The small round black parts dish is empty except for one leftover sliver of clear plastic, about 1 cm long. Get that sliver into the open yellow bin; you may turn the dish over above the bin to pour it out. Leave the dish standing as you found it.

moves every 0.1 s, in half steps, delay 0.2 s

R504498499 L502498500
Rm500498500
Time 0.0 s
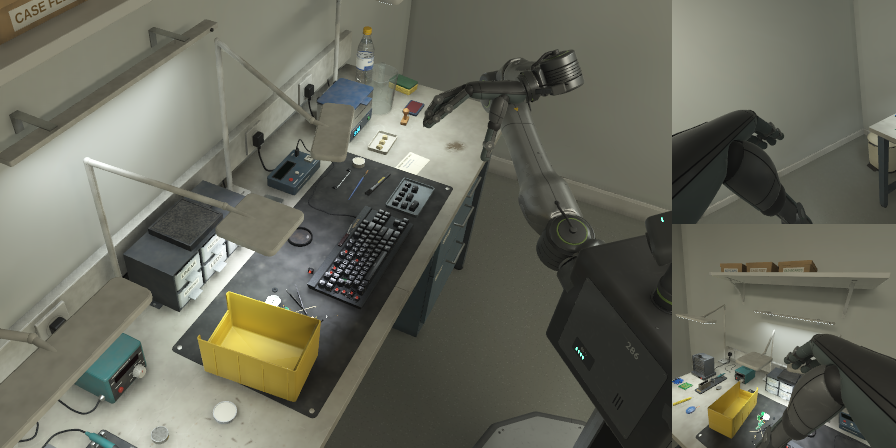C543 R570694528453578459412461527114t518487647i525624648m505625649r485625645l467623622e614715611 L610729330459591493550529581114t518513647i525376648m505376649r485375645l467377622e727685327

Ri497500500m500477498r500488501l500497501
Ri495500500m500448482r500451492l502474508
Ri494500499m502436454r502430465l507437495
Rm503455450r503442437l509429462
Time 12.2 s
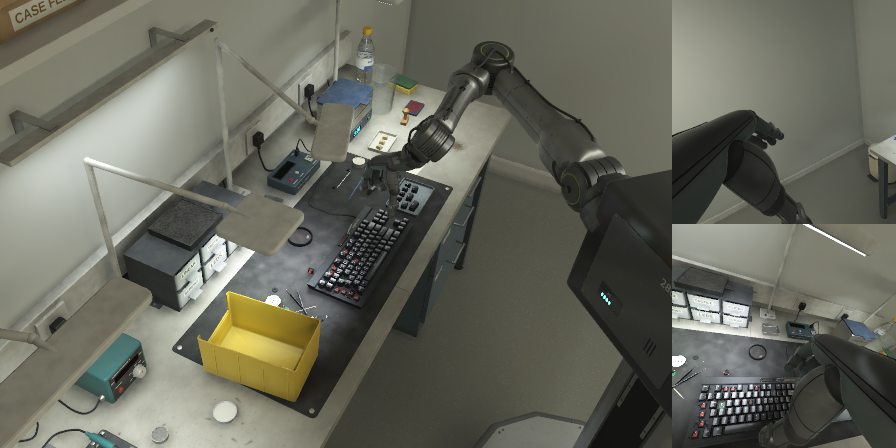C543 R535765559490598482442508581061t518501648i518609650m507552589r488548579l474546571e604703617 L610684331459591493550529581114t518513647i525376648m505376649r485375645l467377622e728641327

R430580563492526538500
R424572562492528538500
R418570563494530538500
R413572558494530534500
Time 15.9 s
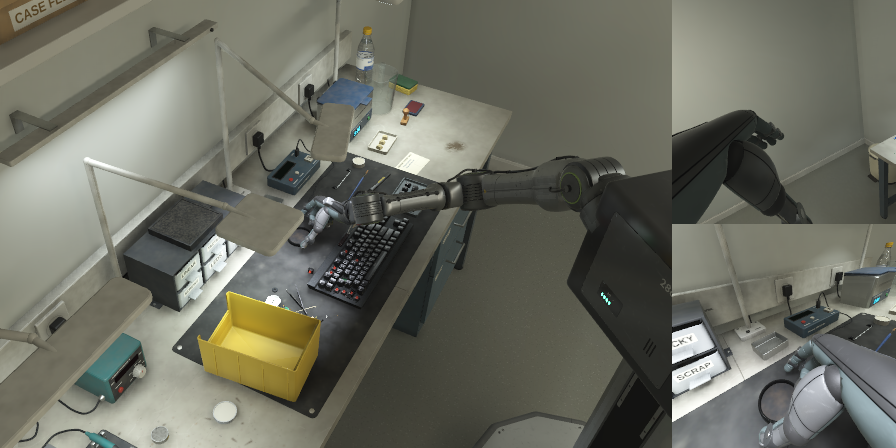C543 R488816584439578488481500598061t518501648i518609650m507552589r488548579l474546571e607782593 L610684330459591493550529581114t518513647i525376648m505376649r485375645l467377622e728640327

R502510500
R502512500
R502512500
R502512500
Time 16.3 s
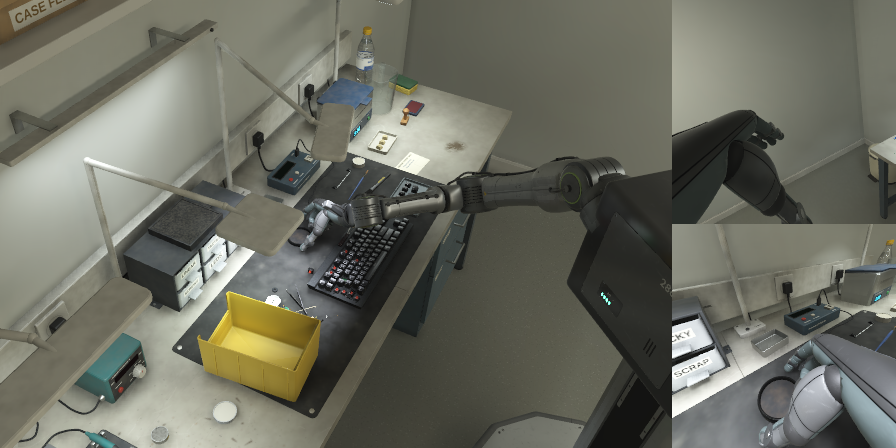C543 R488818584439578488481500598061t518501648i518609650m507552589r488548579l474546571e607783591 L610684330459591493550529581114t518513647i525376648m505376649r485375645l467377622e728640327

R502496500t499502500i499499500m500500499r500500499l501500500
Rt498507500i499494500m500500497r500500497l501501498
R500496500t499511500i500488500m500500496r500500496l501501497
Rt499512500i500488500m500500496
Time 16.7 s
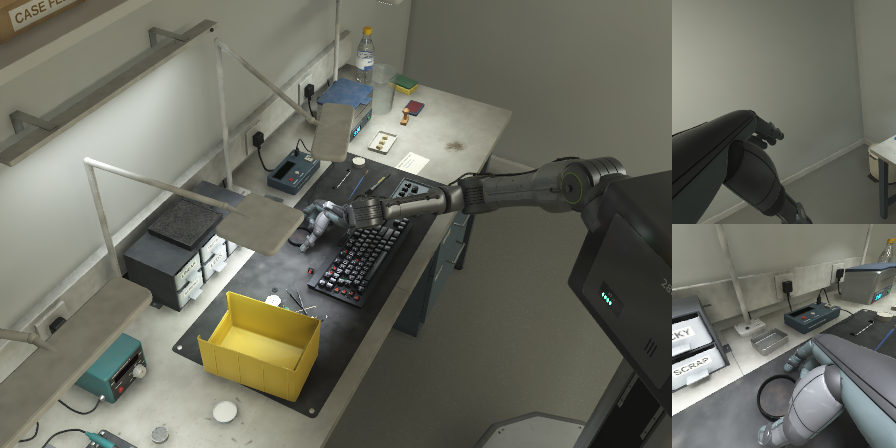C543 R488819584438578488481500598061t520502648i519609650m507552589r488548579l474546571e608784591 L611684330459591493550529581114t518513647i525376648m505376649r485375645l467377622e728640327

Rm500500496r500500496l501501497
Rt499505500m500500496l501501497
R502500500t499508499i500493499m500500496r500500497
R502502500t500512499i501489499m500500496r500501497l500500497
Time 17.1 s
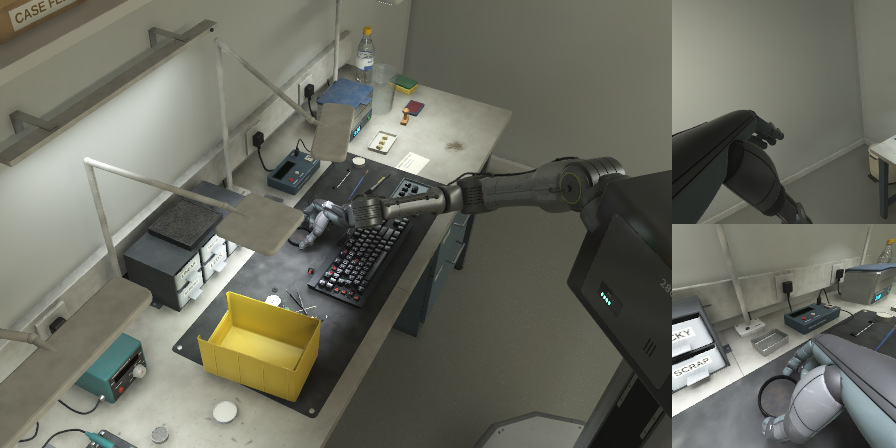C543 R488819584438578488481500598046t519512649i518599650m507552583r488548574l475548566e607784591 L610684330459591493550529581114t518513647i525376648m505376649r485375645l467377622e728640327

R502504502i501488499m500500496r500501497
Rt500515499i501485499m500500497r500501497l500500497
Rm500501497r500501497l500501498
hold
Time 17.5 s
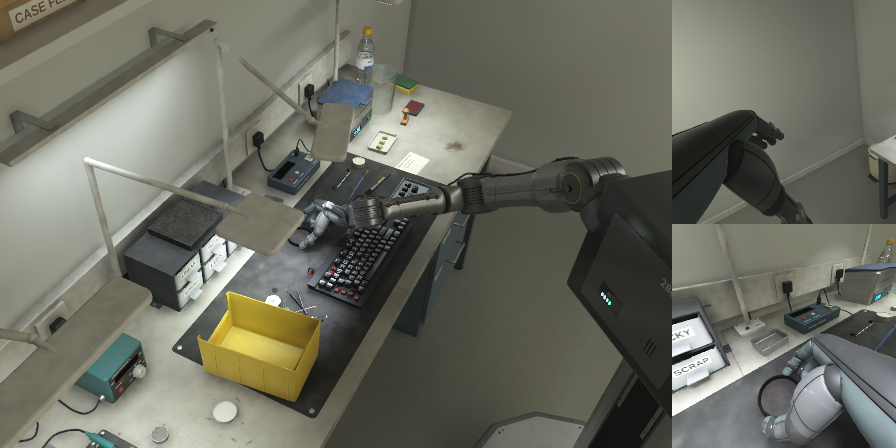C543 R488819584438578488481500598044t519513648i519598649m507552578r489549570l475548563e607784591 L610684330459591493550529581114t518513647i525376648m505376649r485375645l467377622e728640327

Rm500501498r499501498l500501499
hold
R502498500
R502490500r500502499
R500478500
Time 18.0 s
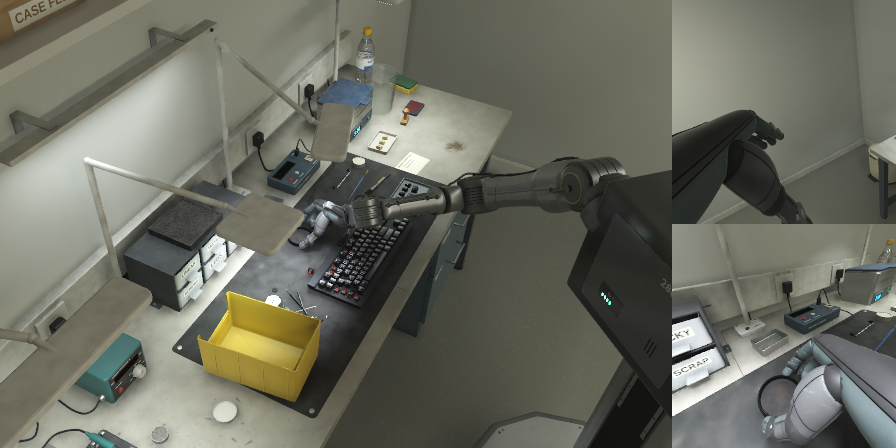C543 R488819584438578488481500598045t520513648i519597649m507553575r488550567l474549561e608784591 L610684330459591493550529581114t518513647i525376648m505376649r485375645l467377622e728640327

R500464498
R501454496
R503452491
R500456490
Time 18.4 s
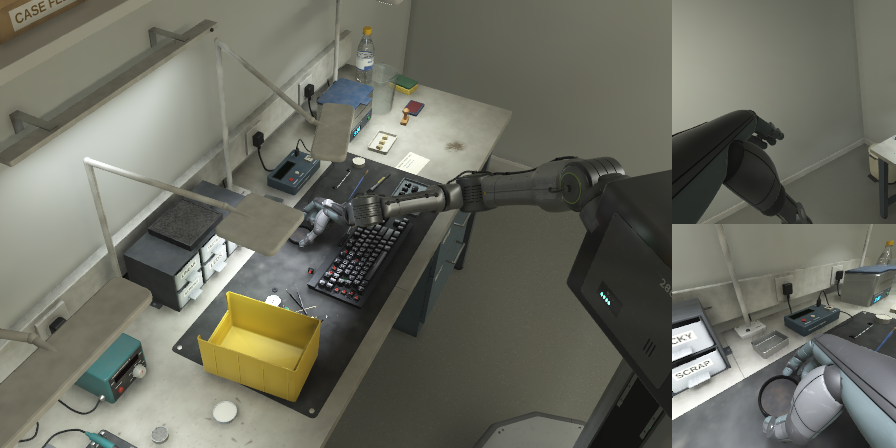C543 R488816584438578488481500598045t518513648i518597649m507553575r488551567l474549561e607782592 L610684331459591493550529581114t518513647i525376648m505376649r485375645l467377622e728640327

R498466490
R501478492
R501488496
hold
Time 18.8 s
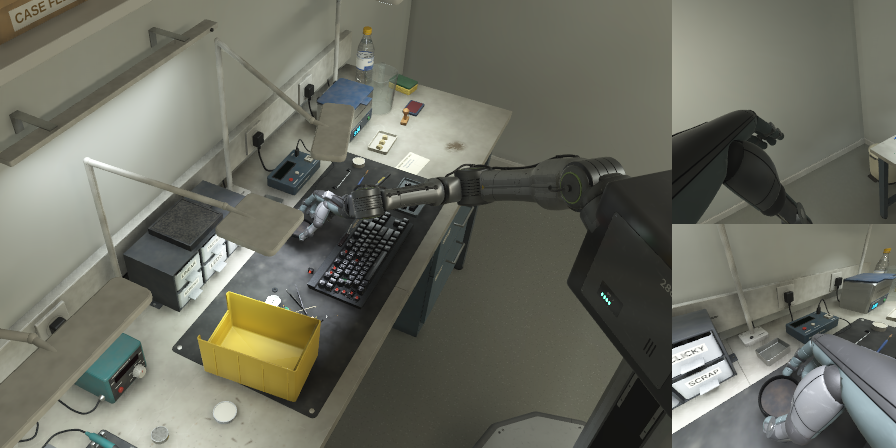C543 R487809583438578488481500598045t518513648i518597649m507553574r488551567l474549561e605779594 L610684330459591493550529581114t518513647i525376648m505376649r485375645l467377622e728640327

hold
hold
R501492484500498502500
R500486464502494502500
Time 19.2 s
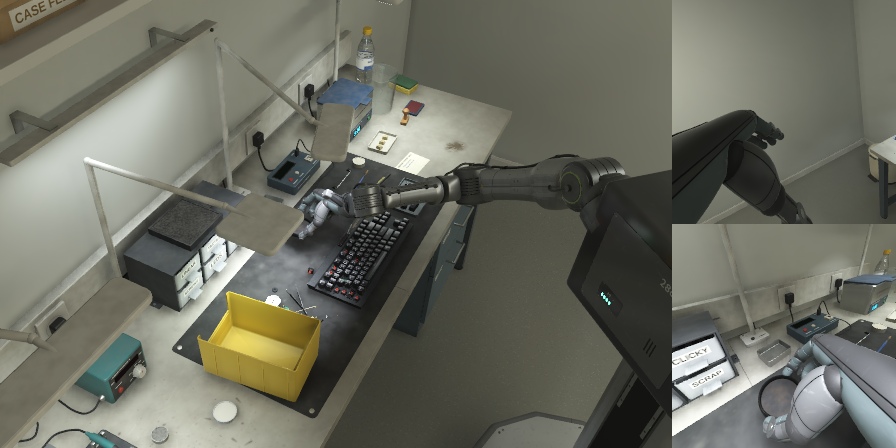C543 R487808582439578488481500598045t518513648i518597649m507553574r488551567l474549561e604778594 L610684331459591493550529581114t518513647i525376648m505376649r485375645l467377622e728640327

R495476438504490501500
R494470418504486501500
R491464400506484501500
R493462388508482501500
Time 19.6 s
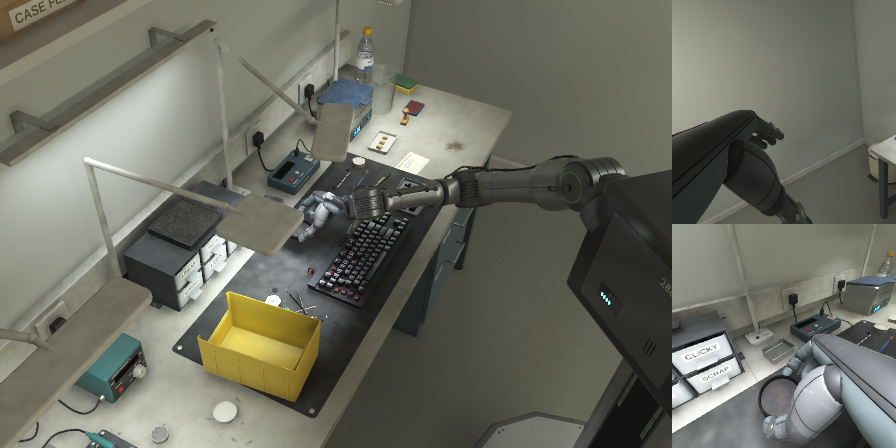C543 R487806578438578487479499598045t518513648i518597649m507553574r488551567l474549561e603780592 L610684331459591493550529581114t518513647i525376648m505376649r485375645l467377622e728640327

R492456382508480501500
R491454380508480501500
R489452380511478502500
R490450382511478504500
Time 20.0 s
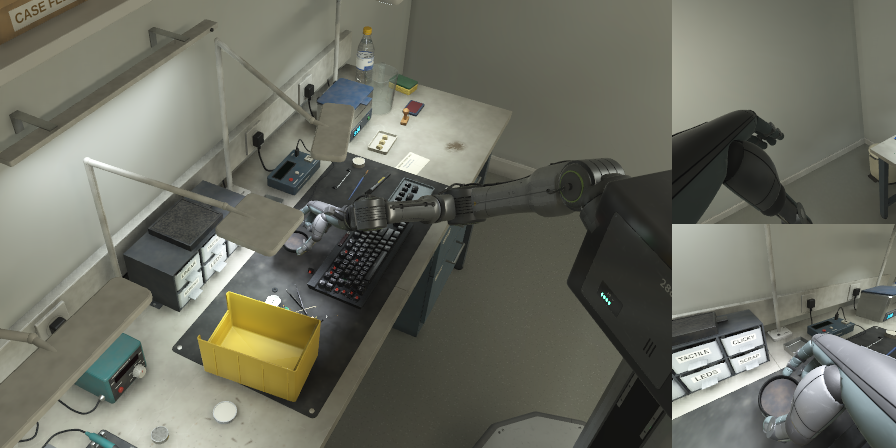C543 R485800560440578485469495595045t518513648i518597649m507553574r488551567l474549561e597788581 L610684330459591493550529581114t518513647i525376648m505376649r485375645l467377622e728640327

R488448382513478506500
R488446384515478505500t502515499
R486444383519478505500
R484444385523478506500
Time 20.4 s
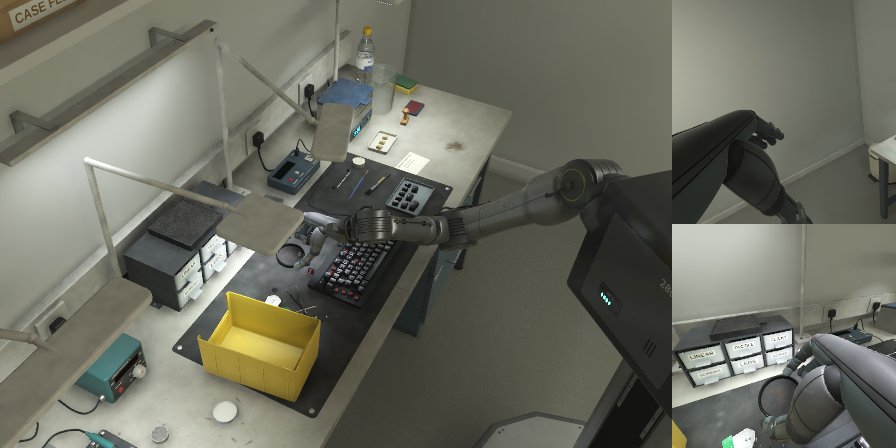C543 R483791536441578482456487589045t518513648i518597649m507553574r488551567l474549561e590795564 L610684330459591493550529581114t518513647i525376648m505376649r485375645l467377622e728640327

R484446387530478507500
R483450391534480508500
R484456399538482508500
R485462411540482507500
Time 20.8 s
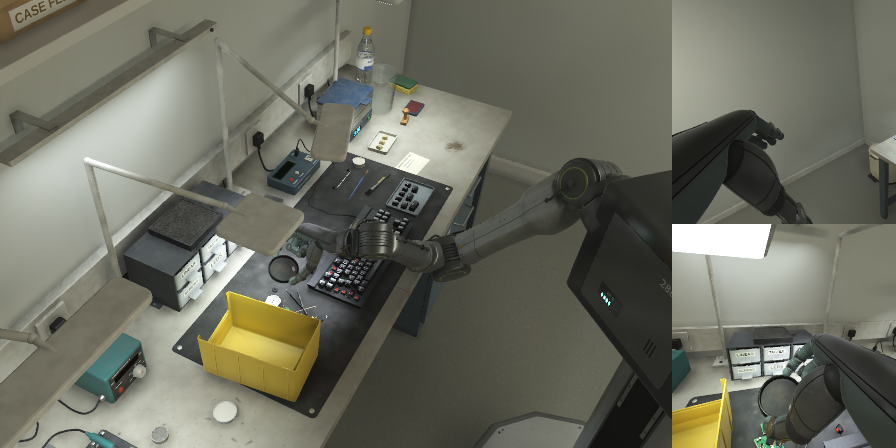C543 R480781516441579485445473579045t519513648i518597649m507553574r488551567l474549561e583800541 L610684330459591493550529581114t518513647i525376648m505376649r485375645l467377622e728640327

R487470425539484505500
R489476437541486505500
R488482445541488505500
R489486451541490505500
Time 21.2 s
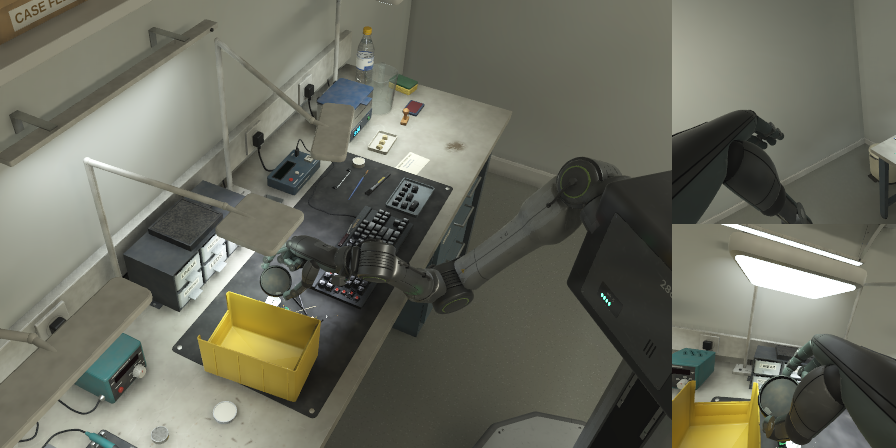C543 R477774499439579498438454563045t519513648i518597649m507553574r488551567l474549561e581802519 L610684330459591493550529582114t518513647i525376648m505376649r485375645l467377622e728640327

R491490459541490505500
R493492463543492505500
R494494467543492505500
R494496468543492505500
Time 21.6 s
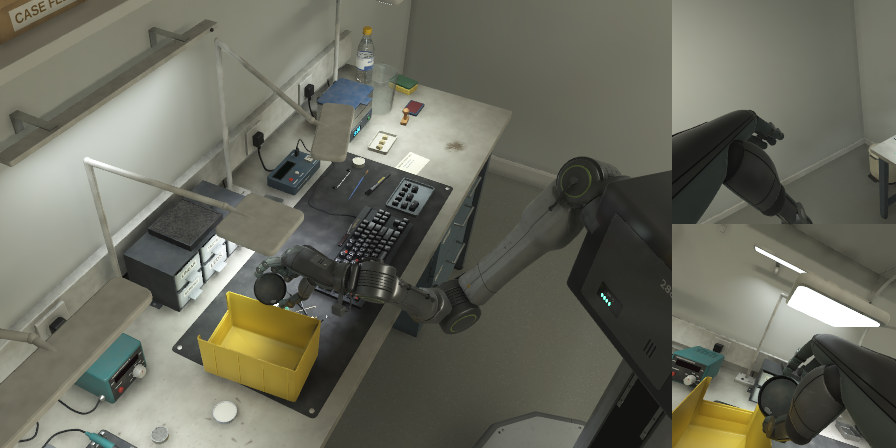C543 R474772490437576514435438545045t519513648i518597649m507553574r488551567l474549561e583802506 L610684330459591493550529581114t518513647i525376648m505376649r485375645l467377622e728641327

R495498472543494505500
R496500476543494505500
R498498476541494505500
R499498480541494503500
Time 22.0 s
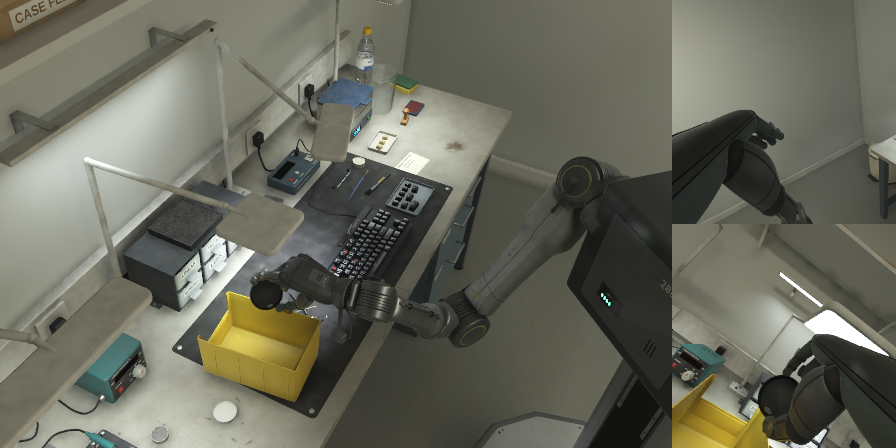C543 R473771485434568532435427523045t519513648i518597649m507553574r488551567l474549561e587803497 L610684330459591493550529581114t518513647i525376648m505376649r485375645l467377622e728641327

R499498480543494503500
R499500482543494505500
R501500482543494505500
R501500484543496505500
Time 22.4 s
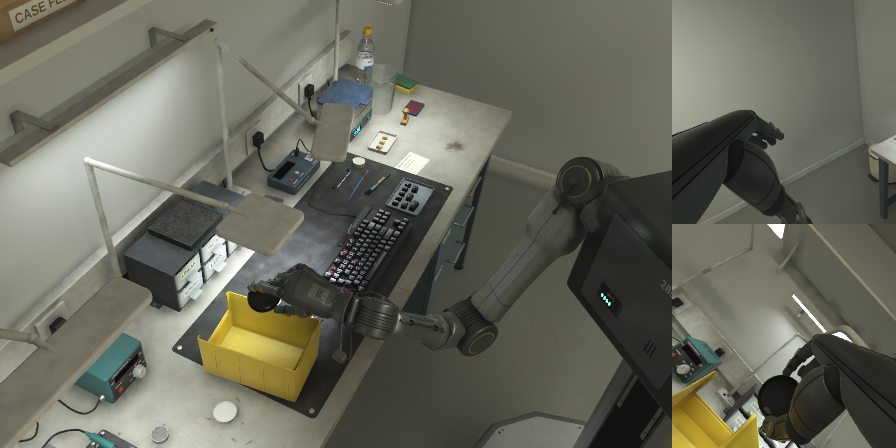C543 R472770482432558544436423503045t519513648i518597649m507553574r488551567l474549561e591804492 L610684330459591493550529581114t518513647i525376648m505376649r485375645l467377622e728640327

R502498486543496505500
R502498486544496507500
R504498485544496507500
R504498487544496507500
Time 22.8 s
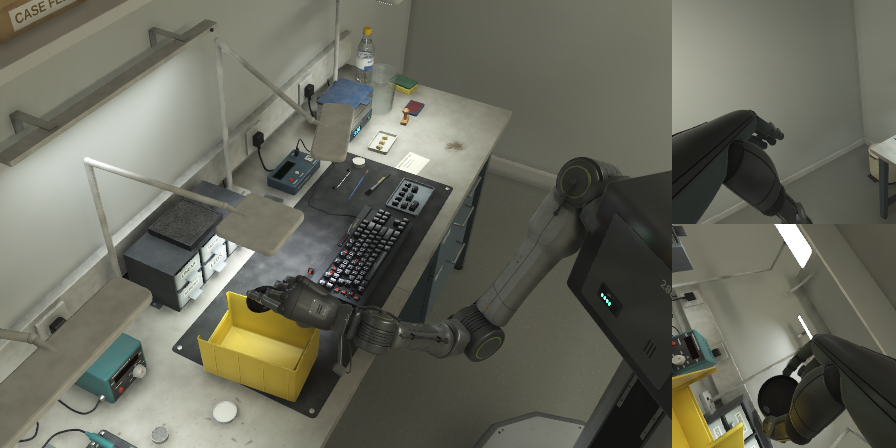C543 R472769478429540558439424477045t519513648i518597649m507553574r488551567l474549561e594805490 L610684330459591493550529581114t518513647i525376648m505376649r485375645l467377622e728640327

R504498489542496507500
R506496489542496507500
R507496491538496506500
R507498491533498504500
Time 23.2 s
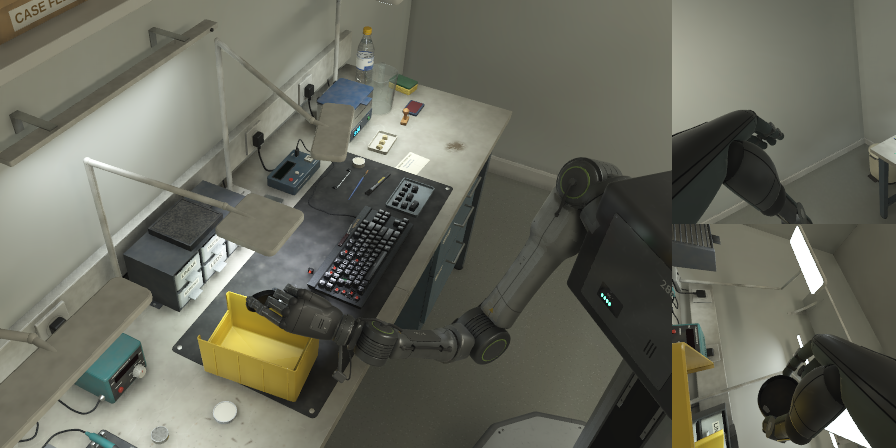C543 R472768476427523564442430458045t519513648i518597649m507553574r488551567l474549561e598807489 L610684330459591493550529581114t518513647i525376648m505376649r485375645l467377622e728640327

R505498495527498503500
R506498497521500504500
R504498499
hold
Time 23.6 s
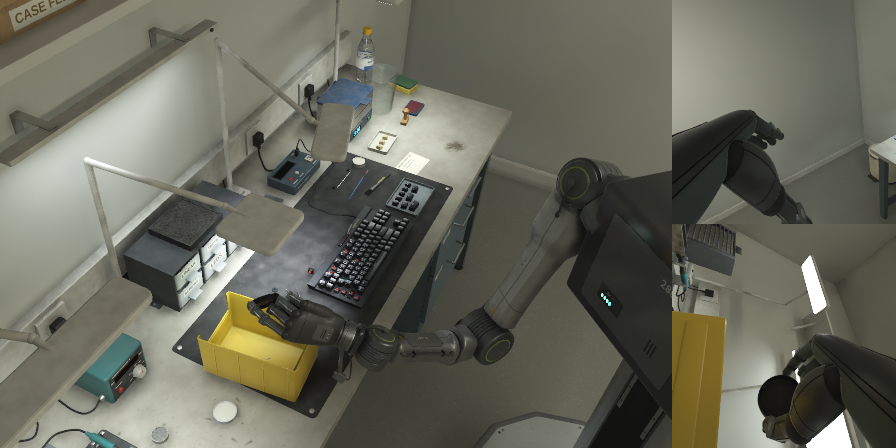C543 R473767474425504566445441441045t519513648i518597649m507553574r488551567l474549561e600808490 L610684330459591493550529581114t518513647i525376648m505376649r485375645l467377622e728640327

R500498502500498500500
hold
hold
hold
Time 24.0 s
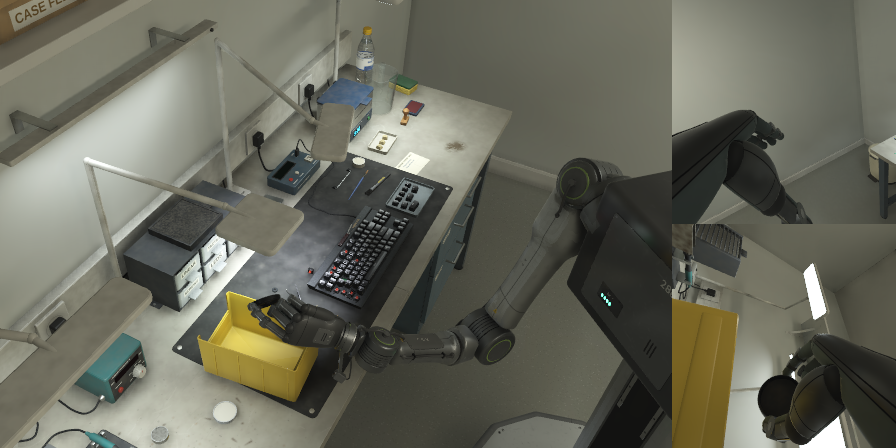C543 R473767473425499566446443438045t519513648i518597649m507553574r488551567l474549561e601809490 L610684330459591493550529581114t518513647i525376648m505376649r485375645l467377622e728640327

hold
hold
R503498504
R503498506
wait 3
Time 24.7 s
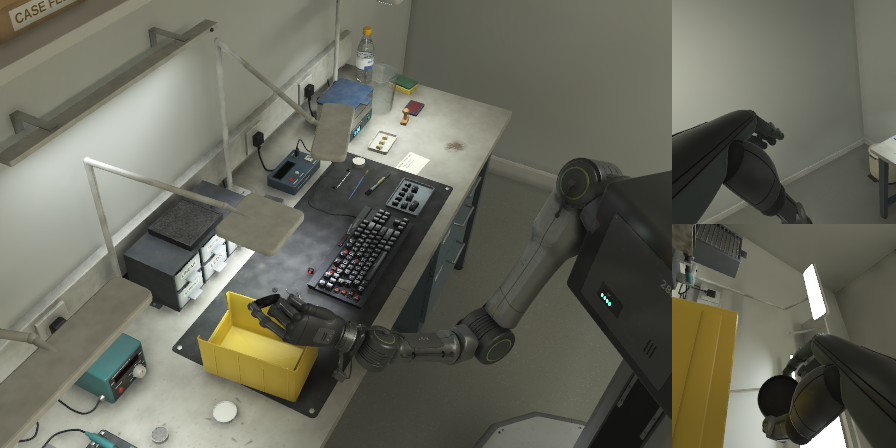C543 R473767473425499566446443438045t519513648i518597649m507553574r488551567l474549561e601809491 L610684330459591493550529581114t518513647i525376648m505376649r485375645l467377622e728640327

R503502516494502501500
R505504530486502500500t500515499
R510506547476504500500
R513506561468504502500
R517510574462506501500
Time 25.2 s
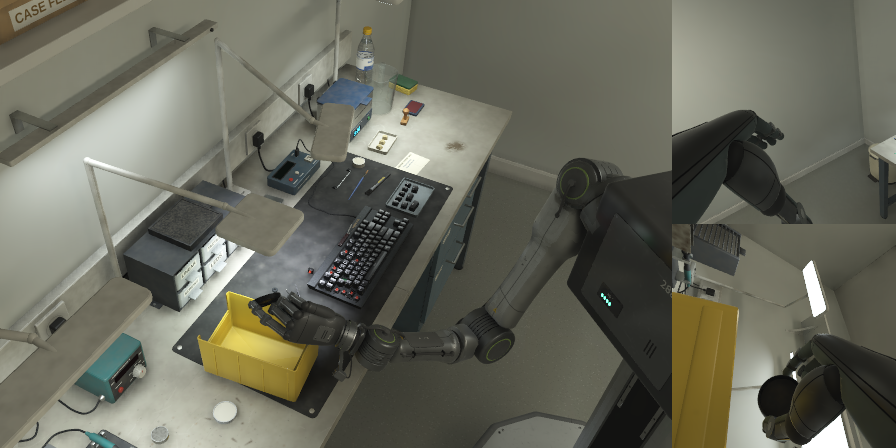C543 R474768475425501566446441440045t519513648i518597649m507553574r488551567l474549561e601809492 L610684330459591493550529581114t518513647i525376648m505376649r485375645l467377622e728640327

R518512582458506501500
R519514586456508502500
R519516588456508504500
R518516590456508504500
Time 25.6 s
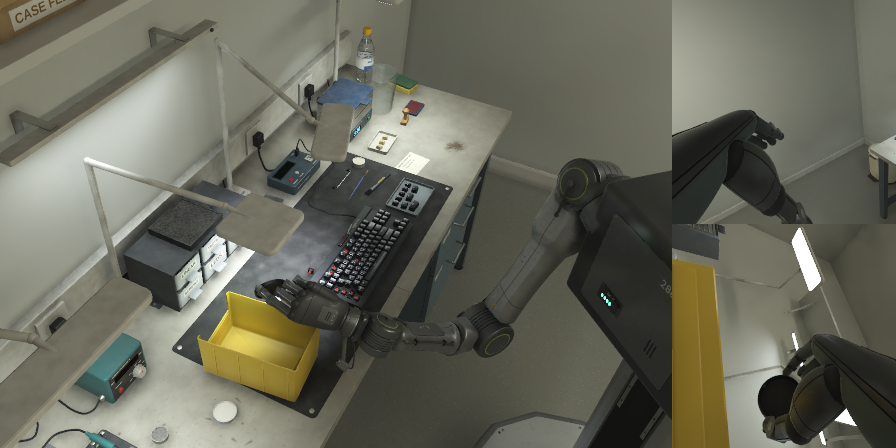C543 R476770486427514566445431453045t519513648i518597649m507553574r488551567l474549561e602811498 L610684330459591493550529581114t518513647i525376648m505376649r485375645l467377622e728640327

R518518592454508504500
R516520593454508504500
R516522591456510504500
R516524591456510502500
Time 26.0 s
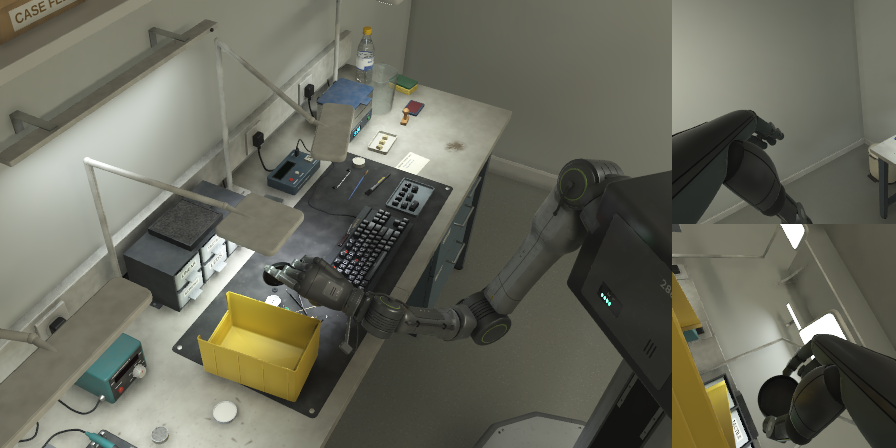C543 R479774501429531563445420476045t519513648i518597649m507553574r488551567l474549561e603813509 L610684330459591493550529581114t518513647i525376648m505376649r485375645l467377622e728641327

R514524591456510502500
R514526591456510504500
R512526591456512504500
R510528590456512504500
